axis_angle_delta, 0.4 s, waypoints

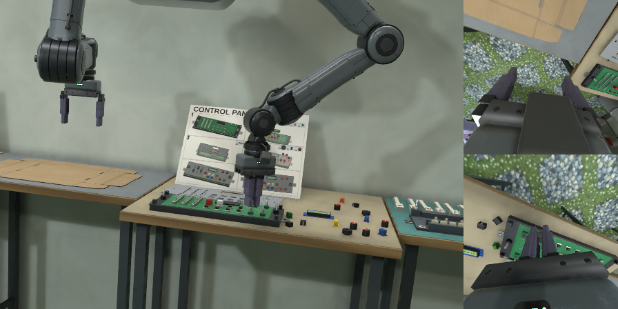R 69 -226 66, 0 0 -100, -45 89 0, 11. L 253 299 215, 0 0 -100, 0 -100 0, 94. Base. Camera -1247 -235 401, 99 5 -16, 7 -99 8

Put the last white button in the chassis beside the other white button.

right position: 3.0 2.1 0.9; rotation: 0.00 0.00 1.00 42.0; gripper: 0.0
left position: 0.0 0.0 0.0
base: 0.0 0.0 0.0
